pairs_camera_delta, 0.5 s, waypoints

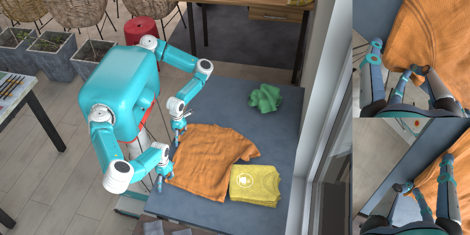R -47 284 1585, 12 67 74, 92 21 -34, 0, tips 0 -4 124, 81 0 120, 0 10 123, -79 0 120. L 20 83 1754, 11 67 73, 97 10 -23, 0, tips 0 5 123, 77 0 121, 0 -8 123, -82 0 120. Base. Camera 1369, -12 -66 -74

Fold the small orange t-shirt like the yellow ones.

R: position x=-13 y=-13 z=-8 rotation rx=+0.8 ry=-1.4 rz=+1.2 thumb thumb_x=+0 thumb_y=+31 thumb_z=-29 index index_x=+4 index_y=+0 index_z=-3 middle middle_x=+0 middle_y=-42 middle_z=-41 ring ring_x=+3 ring_y=+0 ring_z=+2 | L: position x=-8 y=-18 z=-13 rotation rx=+0.9 ry=-0.2 rz=+1.8 thumb thumb_x=+0 thumb_y=-31 thumb_z=-28 index index_x=-1 index_y=+0 index_z=+1 middle middle_x=+0 middle_y=+41 middle_z=-43 ring ring_x=-3 ring_y=+0 ring_z=-2 | base forward=+0 left=+0 turn_left=+0.0
